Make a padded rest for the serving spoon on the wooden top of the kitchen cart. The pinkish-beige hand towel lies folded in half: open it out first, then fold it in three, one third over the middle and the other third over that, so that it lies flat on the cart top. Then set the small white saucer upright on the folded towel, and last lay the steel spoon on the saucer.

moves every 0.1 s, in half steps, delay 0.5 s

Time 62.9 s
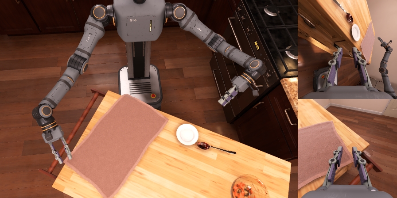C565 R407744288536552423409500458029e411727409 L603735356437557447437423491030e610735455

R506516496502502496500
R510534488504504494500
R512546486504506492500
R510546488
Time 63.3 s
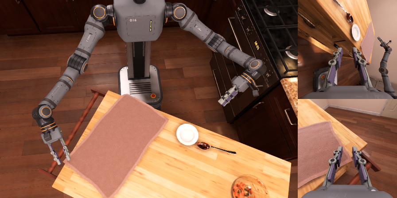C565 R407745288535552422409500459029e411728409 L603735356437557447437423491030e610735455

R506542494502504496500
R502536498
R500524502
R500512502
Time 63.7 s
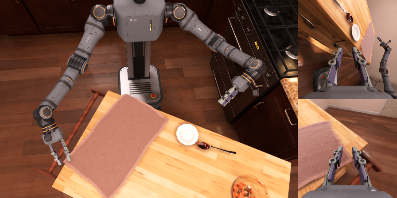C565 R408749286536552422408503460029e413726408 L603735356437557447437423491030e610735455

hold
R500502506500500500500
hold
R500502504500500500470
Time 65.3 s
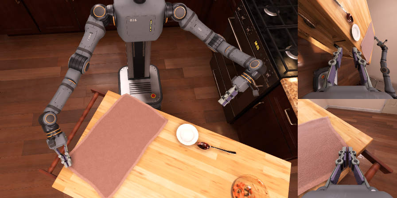C565 R409756284536552422408505461004e414723406 L603735356437557447437423491030e610735455

R528414546514500508500
R541412564514498508500
R551420580514498508500
R563438593514496508500
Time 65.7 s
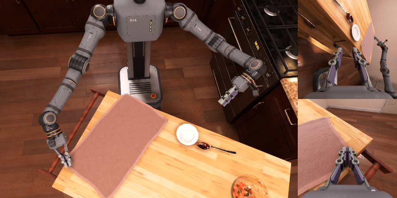C565 R409754285535553423408505461004e414726407 L603735356437557447437423491030e610735455

R569458603514496508500
R573480609512496508500
R575498611512496506500
R575514611510496506500
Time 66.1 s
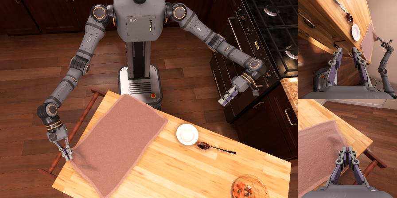C565 R415741293532560427408504462004e413733410 L603735356437557447437423491030e610735455

R573528611508496504500
R571540609508496504500
R569548605506494504500
R565552599
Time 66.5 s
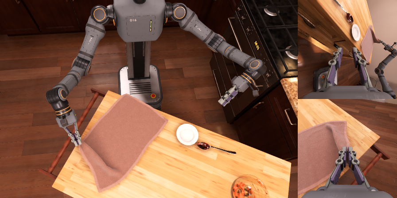C565 R426736310530566431408501461003e412743417 L603735356437557447437423491030e610735455

R557552588504496502500
R547548574
R538540558504498500522
R524526540
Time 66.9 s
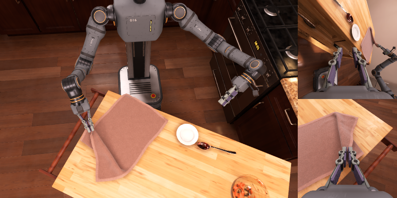C565 R438741327529570434408500460003e412754426 L603735356437557447437423491030e610735455

hold
hold
R500496502500500500511
R498474494500504500500
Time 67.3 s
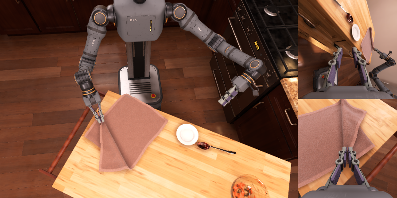C565 R446749339529571435409499459003e414762435 L603735356437557447437423491030e610735455

R496452480500508500500
R498438450502512500500
R503440420502516500500
R511456392502518500500
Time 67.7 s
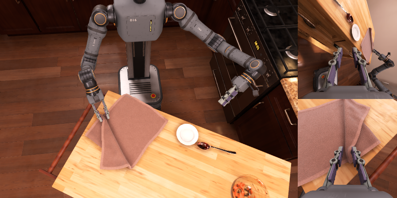C565 R448751342529571436409500459029e414764437 L603735356437557447437423491030e610735455

R515474376500520500500
R517486368498520500500
R515494368496520500500
R515498366494520500500
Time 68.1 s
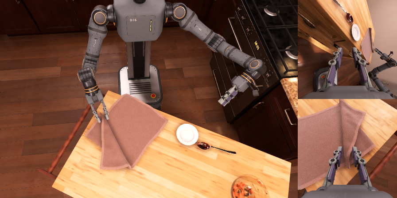C565 R448743335525572435407500464029e421760428 L603735356438557447437423491030e610735455

R515502366494520500500
R515510370492520500500
R513516378492520500500
R511524400492516500500
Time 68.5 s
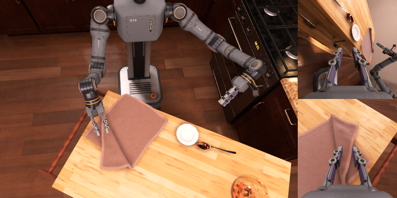C565 R450740314519572433404501474029e434750415 L603735356438557447437423491030e610735455

R507524424492514500500
R504518456
hold
hold
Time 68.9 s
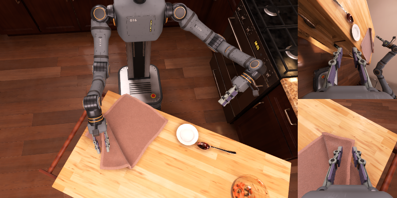C565 R453741293512571430401501484029e442736406 L603735356438557447437423491030e610735455

hold
hold
hold
R490506504504506498500
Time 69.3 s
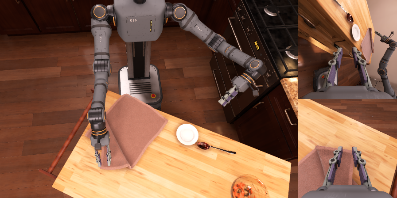C565 R454745283508569428401500490029e444727403 L603735356437557447437423491030e610735456

R482514506508514496500
R472524508514522494500
R468530510516526492500
R472532510514524494500
R478530508510520496500
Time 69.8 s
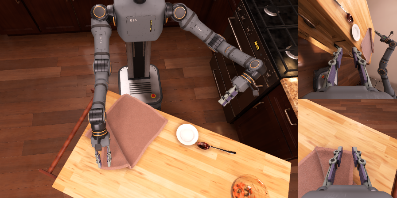C565 R454745283507568427401500490029e444727403 L603735356437557447437423491030e610735455

R486532506506512498500
R492532504
R494524504
R496516504
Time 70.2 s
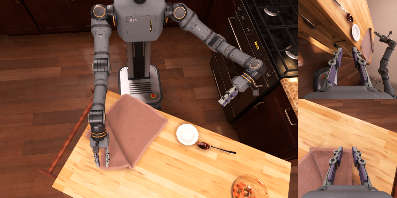C565 R450750283501574433400504503029e444724402 L603735356437557447437423491030e610735455

hold
hold
hold
R496504504502500500471
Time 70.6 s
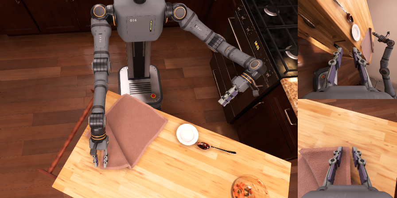C565 R449754283498576435400505508029e444723401 L603735356437557447437423491030e610735455

hold
hold
hold
hold
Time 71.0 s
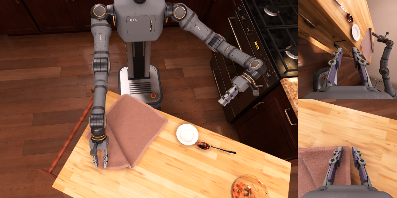C565 R448755283498575434400505508029e444723401 L603735356437557447437423492030e610735455

hold
hold
hold
hold
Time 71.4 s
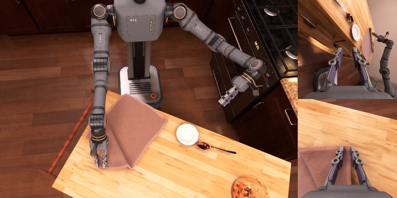C565 R449755283498576435400505508006e444723401 L604735356437557447437423491030e610735455

R506482508502494500500
R518460514502488500500
R540436520504480502500
R560424530504474502500
R584432539504468504500
R600448547504466504500
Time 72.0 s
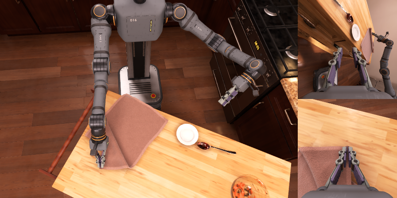C565 R449755284499576435400505507003e444723401 L603735356437557447437423491030e610735455

R614472551504464504500
R620492553502462504500
R622512555502462504500
R620524553502462504500
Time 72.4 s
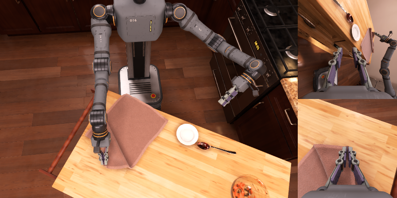C565 R457745287506577437400504496003e446723401 L603735356437557447437423491030e610735455

R610536551502464502500
R600540545502468502500
R582538539500474500500
R566532533500480500523
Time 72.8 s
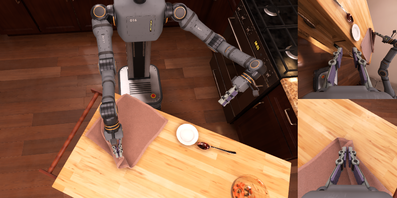C565 R475742295516578440403501476003e454728404 L603735356437557447437423491030e610735455

R540520522
hold
R504502506500496500500
R496496506
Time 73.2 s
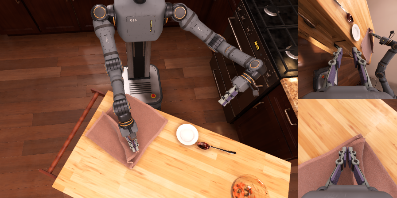C565 R492748302525579444409500459003e461733408 L603735356437557447437423491030e610735455

R482478512
R464458520502500500500
R434446529
R406446535504502500491
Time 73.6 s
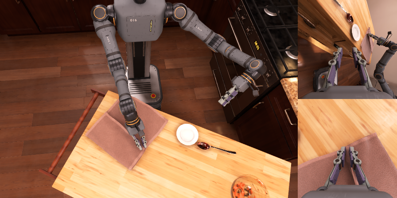C565 R498751304528579445411500454023e463735409 L603735356437557447437423491030e610735455

R382460537
R368476535504500502483
R362488533504500502500
R358496531504500502482
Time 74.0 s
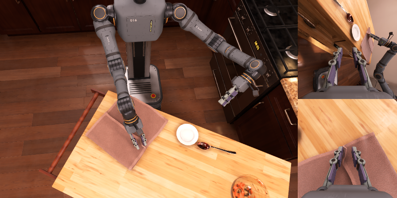C565 R494746306528579446411500454026e461736409 L603735356437557447437423491030e610735455

R358498531
R358502531504500502500
R360504531
R366510531
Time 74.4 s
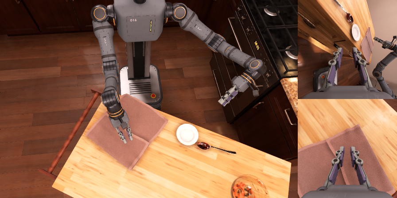C565 R474741312528580447411500454009e450741409 L603735356437557447437423492030e610735455

R388512527502502502500
R412514523
R446508514
R472504508
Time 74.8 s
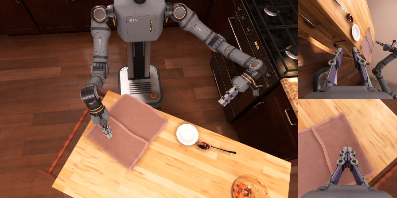C565 R452742316527581448411500454000e434744411 L603735356437557447437423492030e610735455

hold
hold
hold
R500514504500498500500
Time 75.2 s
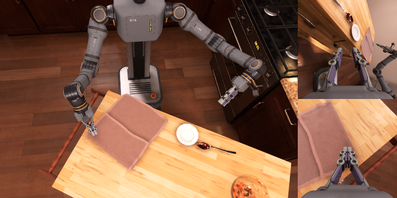C565 R437744320526582449411500455000e421745414 L603735356437557447437423492030e610735455

R502530504500496500500
R504542504
R504544504500496498500
R502542504
R500538504
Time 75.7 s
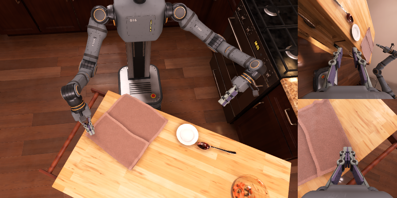C565 R435744320526582449411500455000e420745415 L603735356437557447437423491030e610735455

R498528502
R498514502
hold
hold
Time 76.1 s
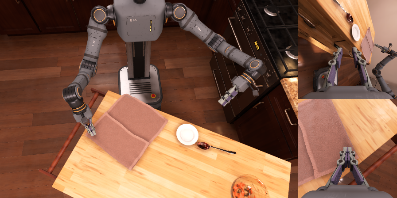C565 R436751320527582450412500453000e420749417 L603735356437557447437423491030e610735455

hold
R500502488
R504502466500496502500
R508502440500494502500
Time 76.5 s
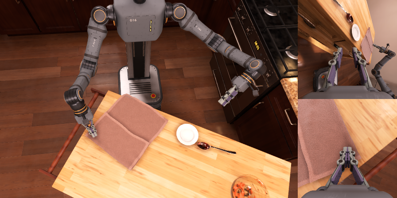C565 R436754320528582450412500453000e419750419 L603735356437557447437423491030e610735455

R513502420500492502500
R515502410500492500500
R517502406498492500500
R515502410498494500500
R513500420496494500500
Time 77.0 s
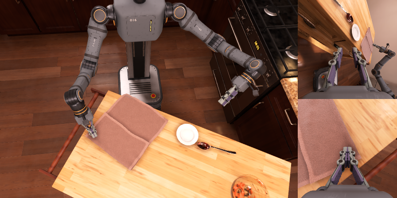C565 R436755318528582450412500452000e422747416 L603735356437557447437423492030e610735455

R508500440
hold
R502502486498500500500
hold
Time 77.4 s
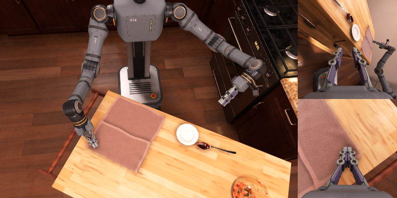C565 R439755303530582452415501448000e428734406 L603735356437557447437423491030e610735455

hold
hold
R502478512498494500500
R510452524498486500500
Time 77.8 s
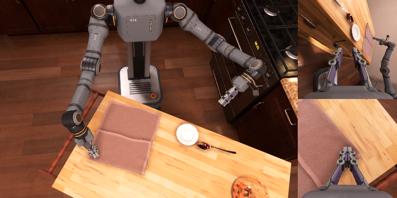C565 R441755294532582452416500446000e431721401 L603735356437557447437423491030e610735455

R528428542498476498500
R548416560496468496510
R571428575496464496506
R591452585496462496509
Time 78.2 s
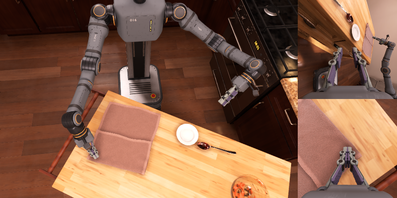C565 R441754294532581451416500445000e431721401 L603735356437557447437423491030e610735455

R605474587498462496500
R613488589498462494507
R613494587498462494500
R615496589498460492509
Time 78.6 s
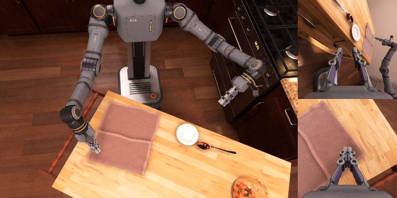C565 R447743301539580455425499434000e430726403 L603735356437557447437423492030e610735455

R613496589496460492500
R615498587496460492508
R615498587496460492500
R615498587498462490503
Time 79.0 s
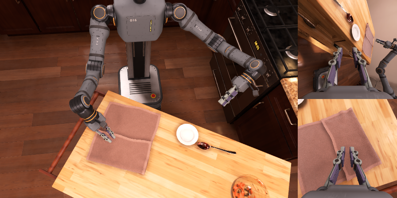C565 R464740314549578462440499420016e435736406 L603735356437557447437423491030e610735455

R615500587498462490500
R613504587498462488500
R609518583498460488500
R599532577498462488500
